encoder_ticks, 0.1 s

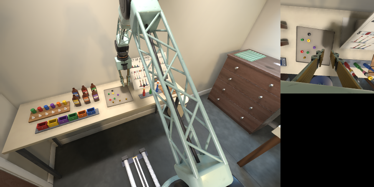R joints 2 52 82 -1 47 1, 936 -42 126, -1 -1 -100, -5 -100 1, 29. Torso joints 146. Camera 57 178 803, 69 -28 -67, -38 -92 0
2076,2641,2979,2041,2578,2056,29,146

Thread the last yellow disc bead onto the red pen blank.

2045,2667,2958,2050,2566,2080,29,146
